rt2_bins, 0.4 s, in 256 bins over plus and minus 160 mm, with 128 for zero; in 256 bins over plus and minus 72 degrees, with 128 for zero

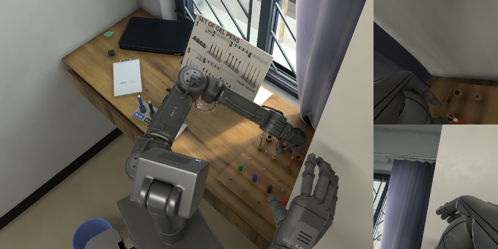R 237 -122 1640, 53 74 -42, 65 -3 76, 81, tips 13 -10 103, 18 89 104, 3 90 105, -11 90 102, -24 88 86. L 582 143 1043, 0 0 -100, -92 39 0, 7, tips 13 -25 104, 13 -53 106, 5 -36 62, -8 -34 55, -18 -33 50. Base. Camera 5 -276 2165, 22 53 -82, 87 -49 -8

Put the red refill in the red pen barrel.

0 128 128 128 128 128 128 0 128 128 128 128 128 128 128 128 128 128 128 128 128 128 128 129 128 122 128 128 128 233 128 128 128 128 128 128 128 128 128 128 128 128 128 128 128 128 128 128
